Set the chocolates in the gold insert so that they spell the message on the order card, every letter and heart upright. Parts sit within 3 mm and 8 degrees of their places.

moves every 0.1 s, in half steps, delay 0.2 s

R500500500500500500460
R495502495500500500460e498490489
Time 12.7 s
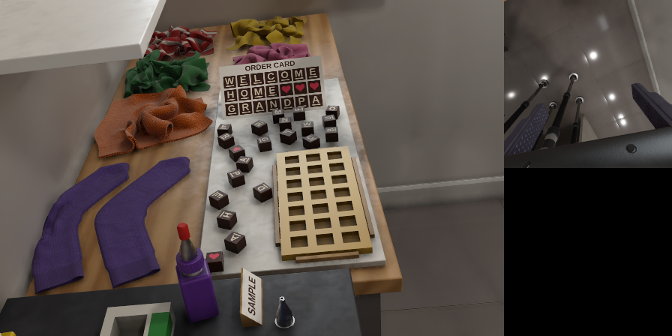C533 R609602613500600500524500597110e546562551

R484506487500500500460e493476472
R464516471500498500500e483480448
R445524456500496500460
R424536438500496500460
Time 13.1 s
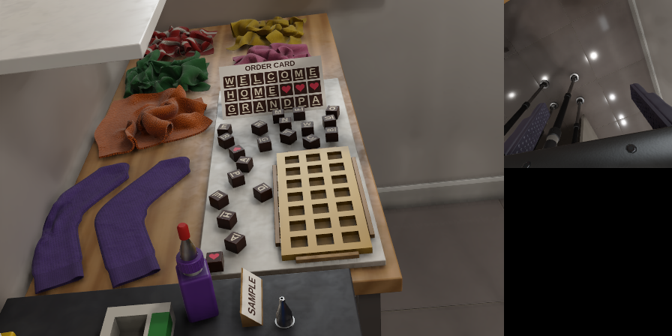C533 R605605610500600500523500597084e544559546

R406542425500496500460
R395546415500494500471
R392548412500494500500
R392548412500494500500
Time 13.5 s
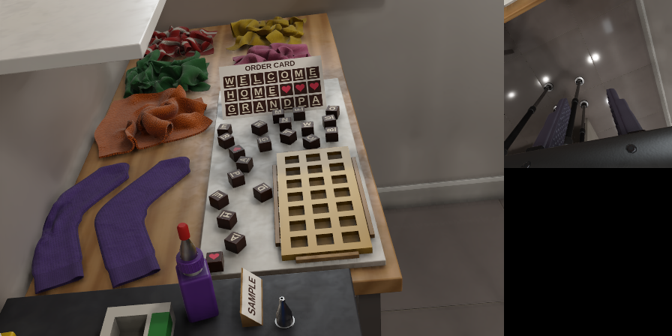C533 R588612597500600500520500598034e536566523

R391550414498494500500
R391548414498494500500
R392550412
R392548412500494502500
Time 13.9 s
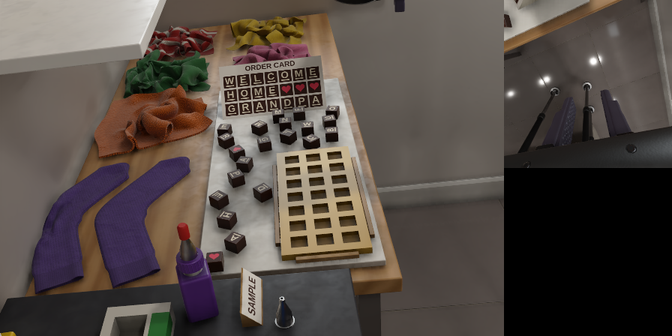C533 R566622580501600500516500599034e536575495

R392548412500494502500e535540390
R389548414500494502500
R389550414500494500500
R391550414500494502500
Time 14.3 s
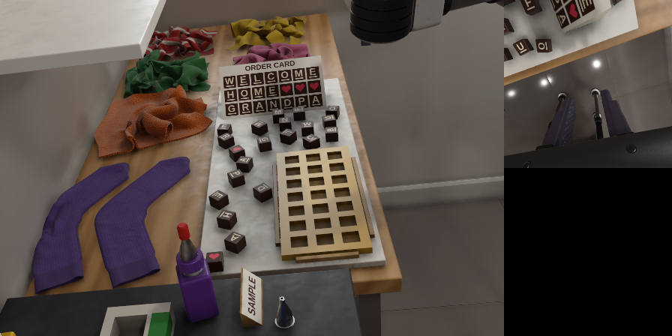C533 R544632562500600500512500599034e543583472

R394548412498494502500
R400544420
R413538430500496500500
R436530450500496500500
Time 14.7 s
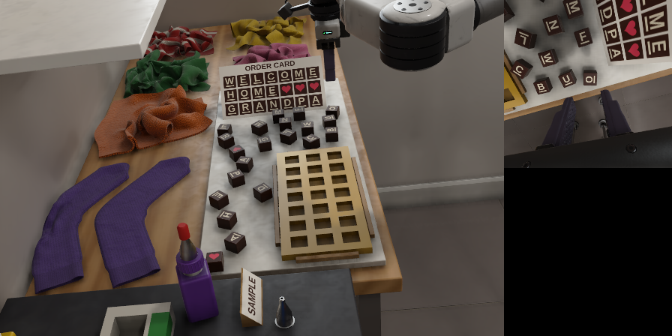C533 R522641546500600500509500600034e550587459

R459518468
R478510484
R491504492
hold
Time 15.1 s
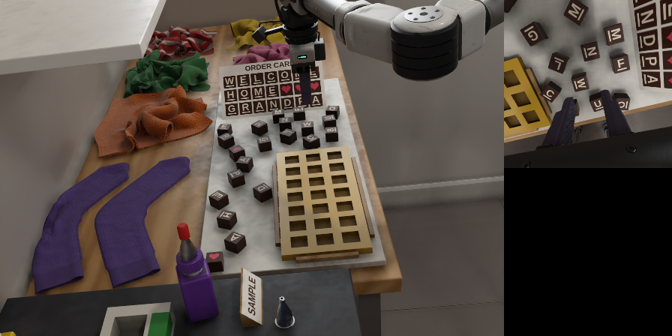C533 R512646538501600500507500600034e552589456

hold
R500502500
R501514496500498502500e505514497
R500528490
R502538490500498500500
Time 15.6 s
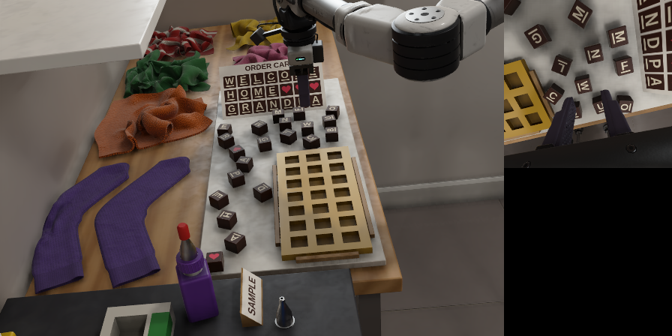C533 R512646538500600500507500600034e553590456

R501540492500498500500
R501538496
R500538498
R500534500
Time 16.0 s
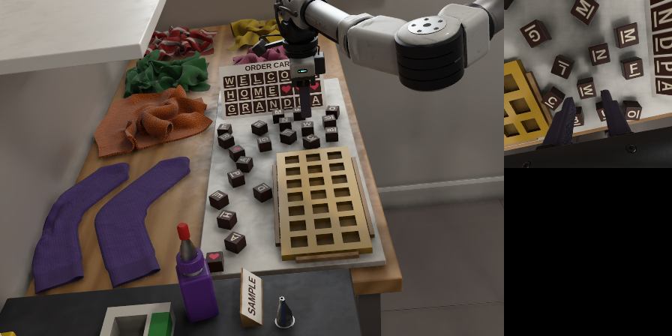C533 R512654536500600500505500600034e554594455

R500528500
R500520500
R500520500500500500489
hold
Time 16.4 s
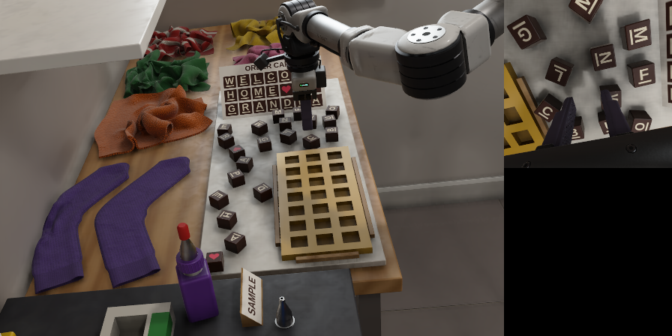C533 R512659536499600500505500600034e554596455

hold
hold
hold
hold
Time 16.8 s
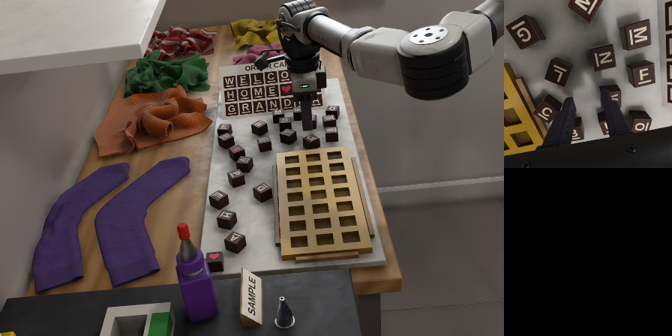C533 R512659537499600502505498600024e554597455

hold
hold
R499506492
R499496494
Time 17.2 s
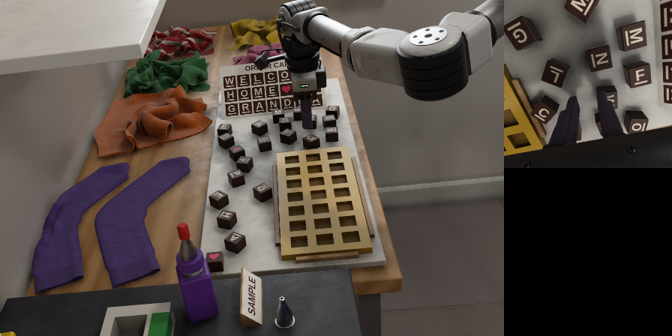C533 R512659537500600502505498600024e554597455

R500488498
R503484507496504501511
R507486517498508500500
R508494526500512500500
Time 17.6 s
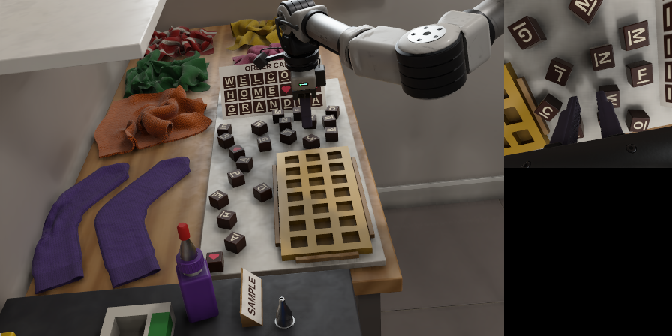C533 R512657537500600500506500600023e554595455

R509500530500514500500e486506520
R508502526500512500500
R505502517500508500500
hold
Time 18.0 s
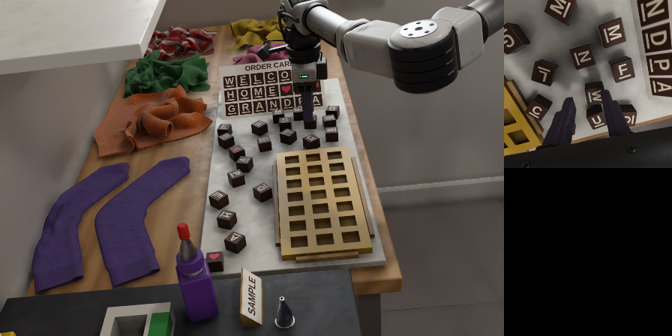C533 R514656542500600500514500599034e551595459

hold
hold
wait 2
R502512500
R502524502500502498500
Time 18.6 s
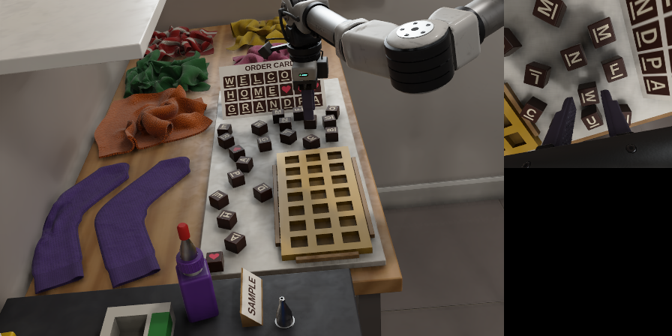C533 R514657543500600500516500599034e551595459

R502528502
R500520500
R500512500
R500504500
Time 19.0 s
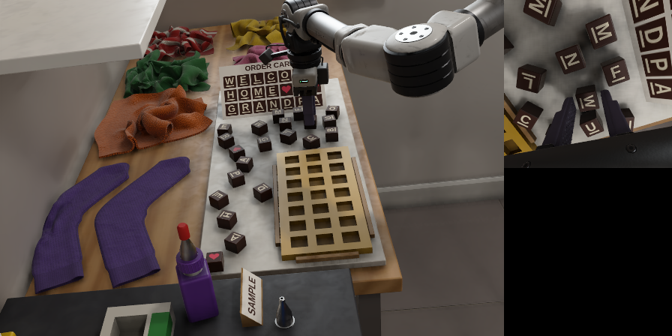C533 R514661543501600500517500599034e551597460

hold
R500500500500500500489
hold
hold
hold
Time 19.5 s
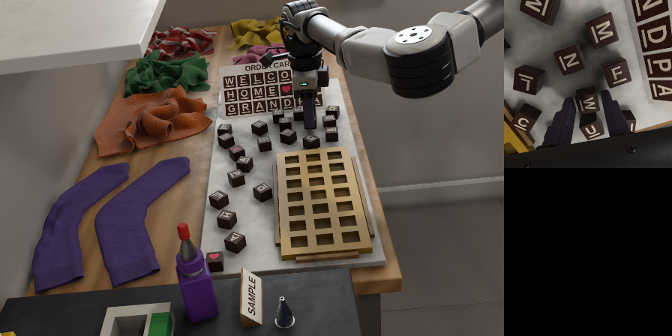C533 R514662543501600500516500599030e551597460

hold
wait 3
R500492498
R499484494500498500500
R496468477500490500500
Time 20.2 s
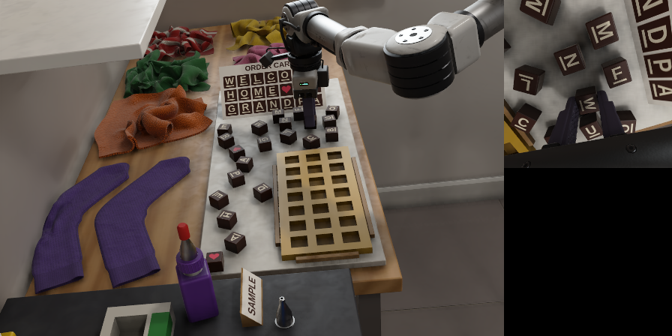C533 R514661543501600500516500599025e551597460

R494458454498478500500
R489458421498460500500e540484446
R486466394500448500500e556490433
R483480375500438500500e567496429
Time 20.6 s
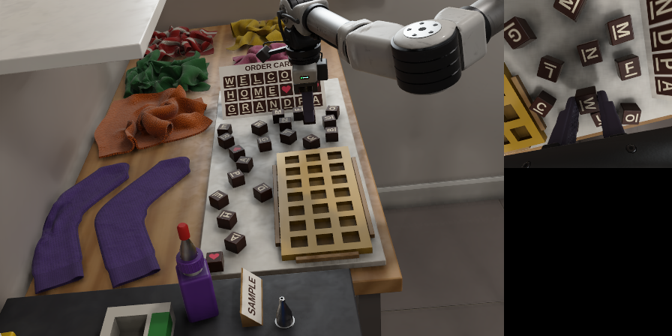C533 R513654534500600500502500600025e555594454

R482490369500436500500e571498433
R483498367498434500500e569498441
R483502367498434500500e568504449
R483502367498434500500
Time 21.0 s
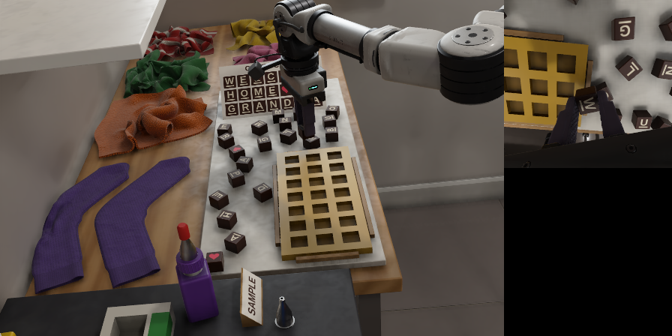C533 R509651509501600500459500591025e569593440

R483502367500436500500
R483500367500436502500
R481500367498434502500
R481500367498434500500
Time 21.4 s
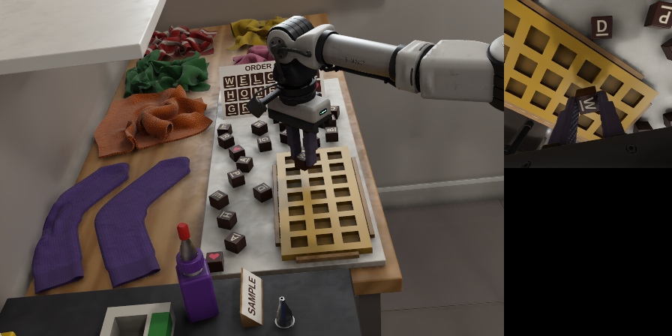C533 R505651482501600500423500564025e581593432

R482504369498436500500e533506485
R485512378500440502500
R487524390500446502500
R490524419498460500500
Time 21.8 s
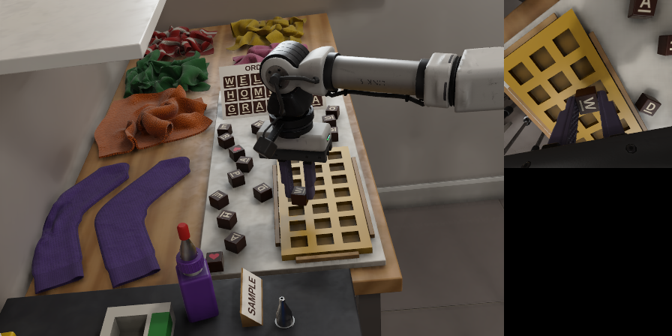C533 R501652456500600500403500524025e588594429

R493520448498474500500
R496512477
hold
hold
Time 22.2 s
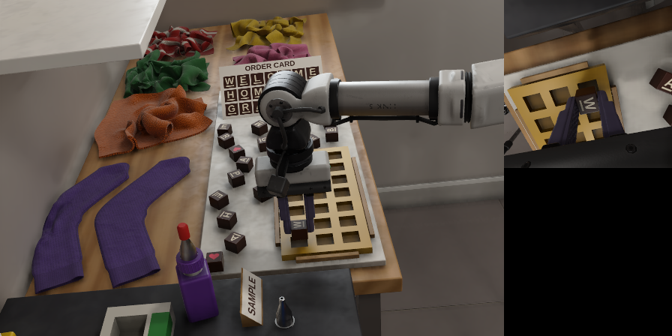C533 R500656444500600500400500503025e589595428

hold
R498502502
R496504501
R498510502
R500514502
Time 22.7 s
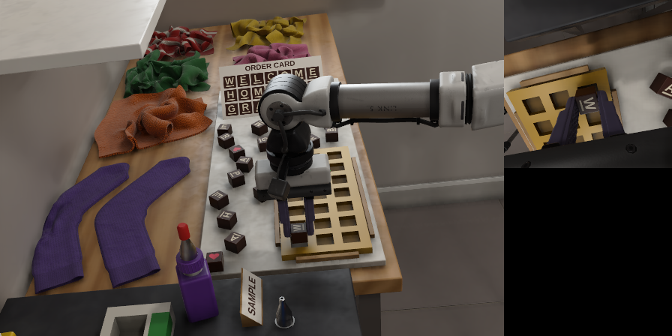C533 R499657444500600500400500504025e589596429

R500518500
R500516500
R500512500
hold
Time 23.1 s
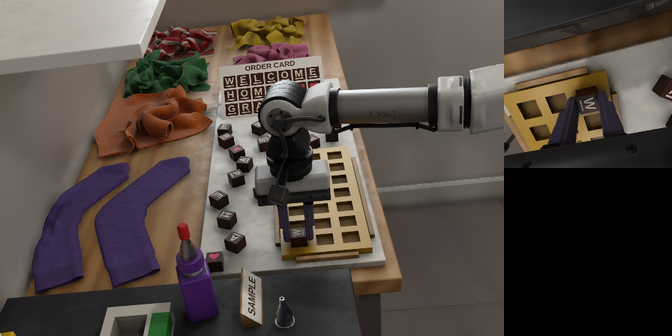C533 R499660444500600500400500504025e589597429

R500502500
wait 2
R500502500500498500506
hold
R500502500500500500500
hold
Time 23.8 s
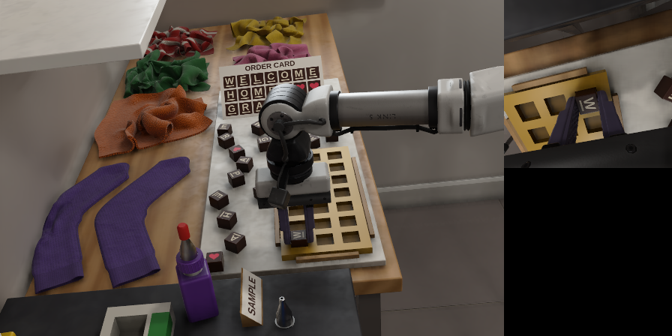C533 R499660444500600500400500503025e589597429

R500496500
R500490500
R500478500
R498468500
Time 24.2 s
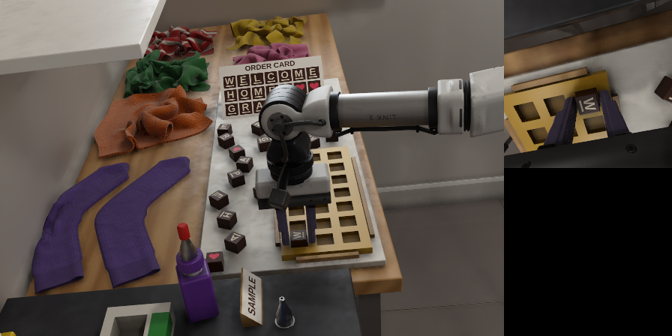C533 R499660444500600500400500503031e589597429

R490468510500506500503
R475478526500516500500
R453490549500532500500
R429498571500546500500
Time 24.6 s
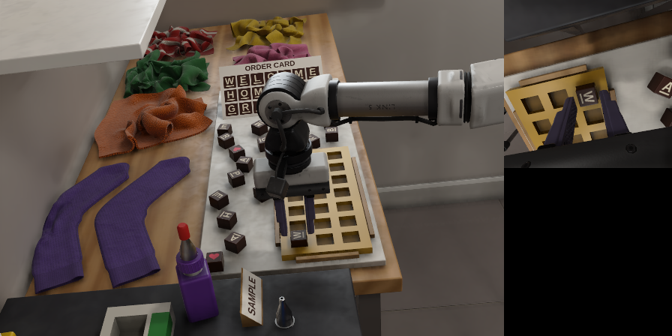C533 R497654446500600500400500508031e587594429

R411500590500556500500
R404500599500562500500
R406502597500562500500
R411506590498558500500
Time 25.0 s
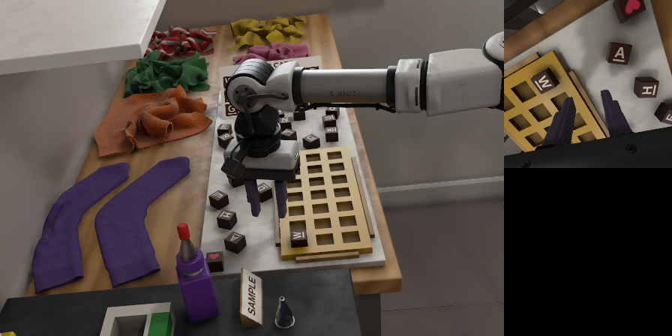C533 R484654460500600500407500538034e569592440

R428512575498548502500
R450514552500534502500
R473512526500518502500
R488506510
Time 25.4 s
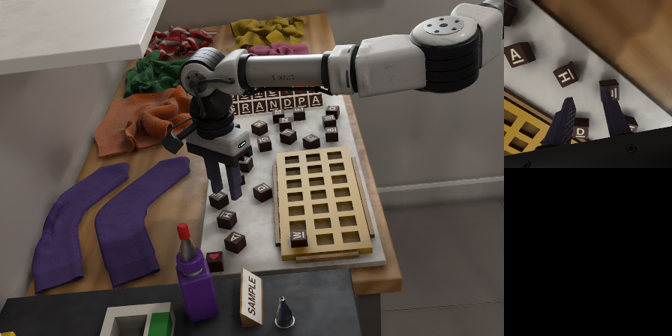C533 R467656479500600500429500571034e554592454

hold
hold
hold
R502502500
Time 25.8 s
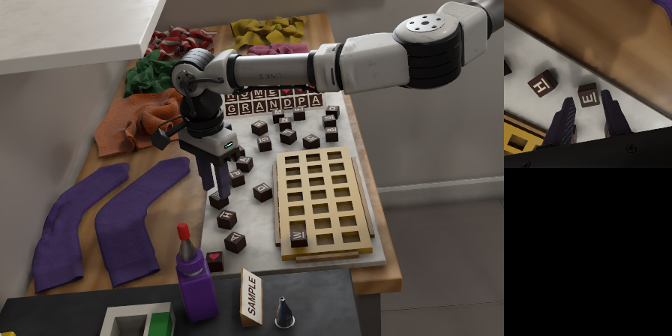C533 R465657480500600499431500573034e553592456

R502506502
R501514504
R500520502
R500522500
R500518500502500500489
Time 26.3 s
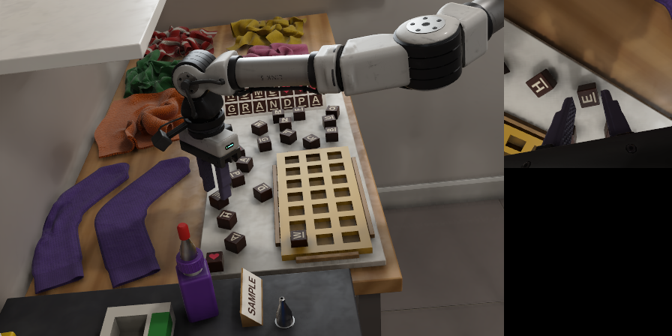C533 R465659480500600499431500573034e553593456

hold
R500502500500500500500
hold
hold
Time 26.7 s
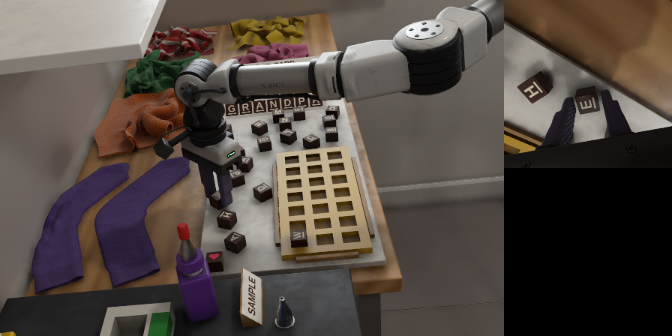C533 R465661480499600500431499572034e553594456

hold
hold
R500492500e500504500
R500484498500496500500
R505470495500482500500
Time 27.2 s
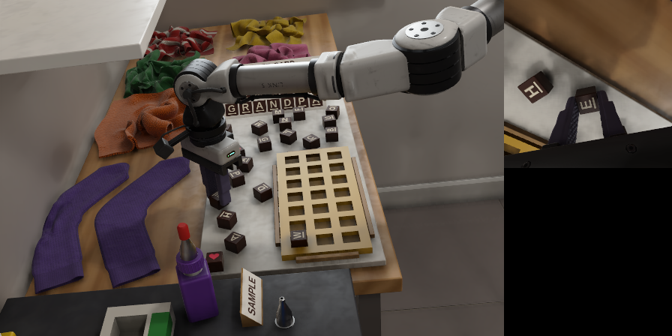C533 R465661480500600500431500573025e553595457

R512460492500462500500
R519460485500436500500
R526470480502414500500
R530484477502400500500
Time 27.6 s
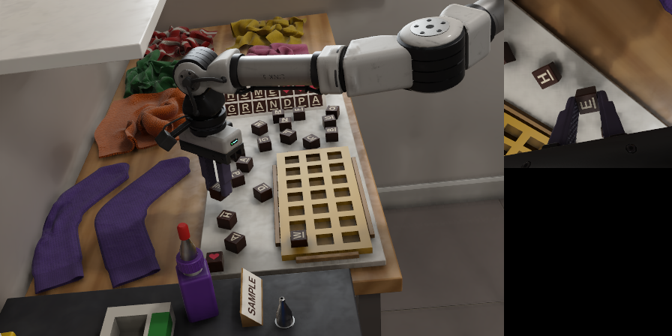C533 R467654479500600500416500554025e555592454

R533494475500394500500
R533500475500392500500
R532502477500390500500
R532500477502390500500e531514473
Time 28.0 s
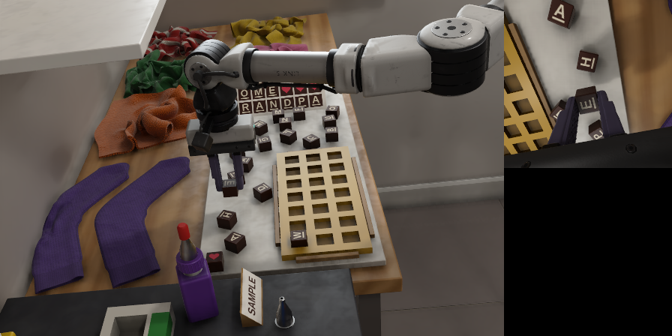C533 R474652474500600500401500485025e561592447

R534500478500392500500e535518474
R535500476500392500500
R533500475500392500500
R533502475500392500500
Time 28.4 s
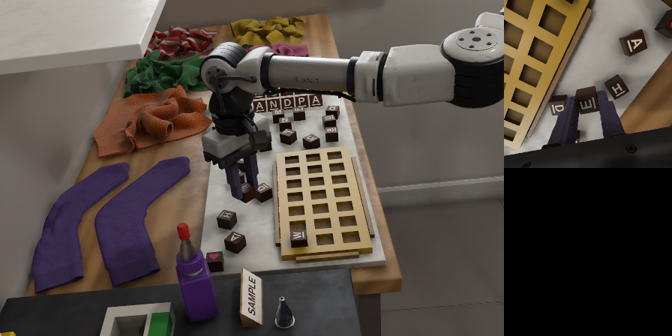C533 R481652468500600500446500416025e567595442

R532500477500392500500
R532500477500390502500
R533500475500390502500e534522482
R533500475500392500500
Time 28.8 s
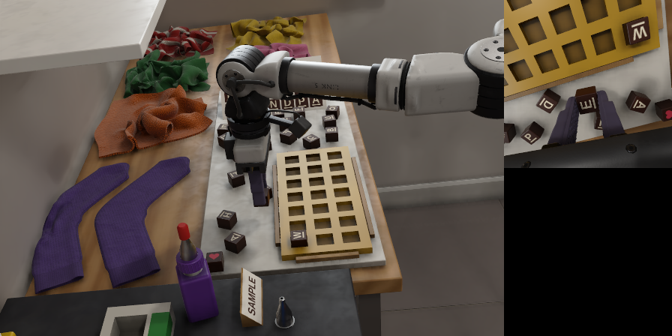C533 R487652464500600500508500400025e574597437

R532500477500392500500
R530500477500392500500
R532504477500392500500
R530512477500398500500
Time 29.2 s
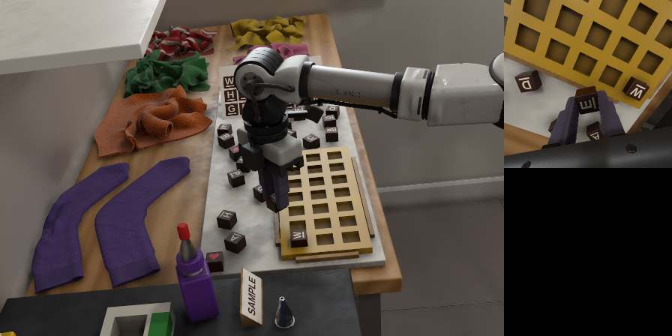C533 R493652459500600500574500433025e581601434

R528522480500410500500
R520526487500434500500
R512520490500456500500
R505512495500478500500
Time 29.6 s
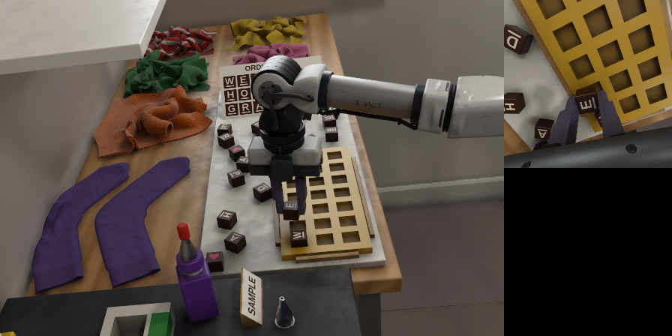C533 R499656455500600500599500488025e586606432

R502504498
hold
hold
hold
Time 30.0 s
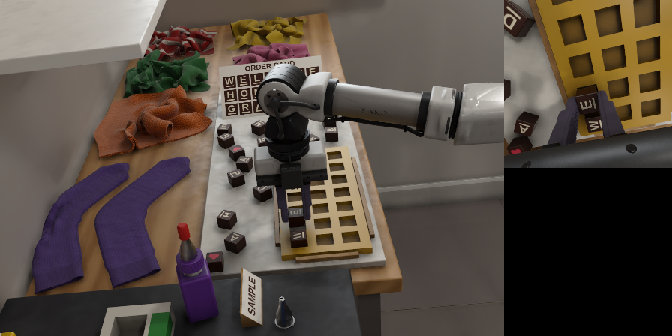C533 R499657454500600500600500498025e587608432

R500506498
R500512498
R500516498502500500500
R500514498
R500510500
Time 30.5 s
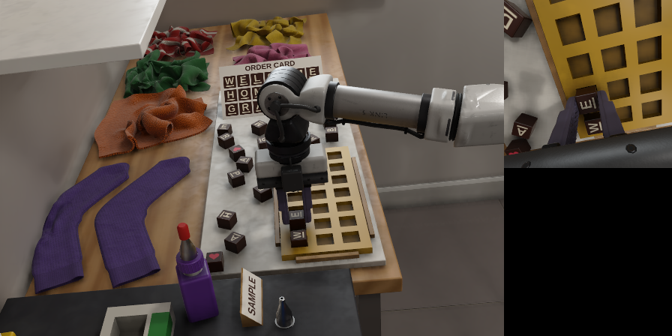C533 R499659454500600500600500498025e588608432

R500506500500500500506
hold
hold
hold
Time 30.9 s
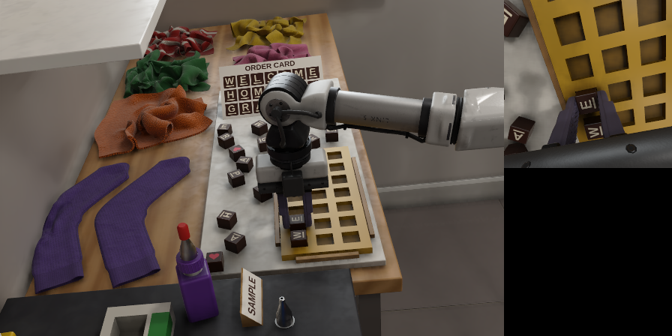C533 R500660454500600501600500498025e588609433

hold
hold
R500498500
R500492502e500504502
R501484506
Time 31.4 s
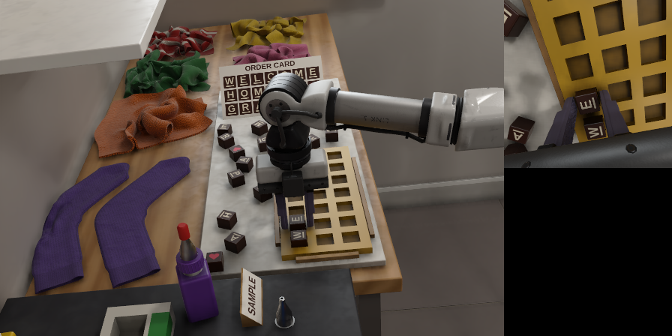C533 R500661454500600501600500498031e588609433

R500474524500506500500
R500468549500512500503
R500474583500522500500
R501484612500530500500
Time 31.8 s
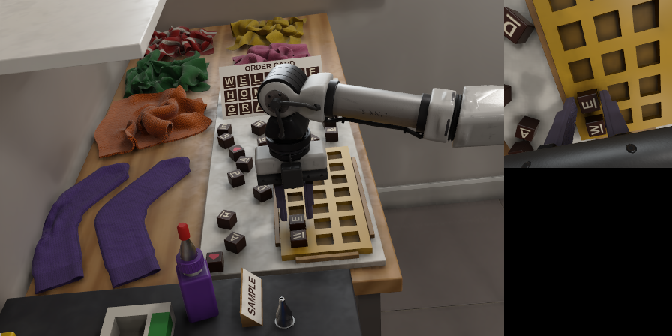C533 R500656459500600500600500494031e586608433

R502494630500534500500
R502498638500534500500
R502500640500536500500
R502500640500536500500
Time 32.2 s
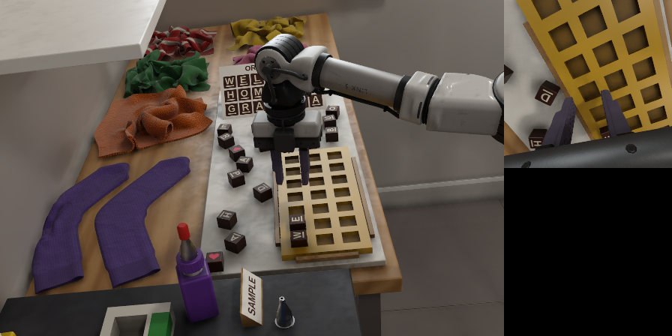C533 R500654483500600500596500473034e578608437

R500500638500536500500e434506553
R501502636500536500500
R502504628502534500500
R502508616502530500500
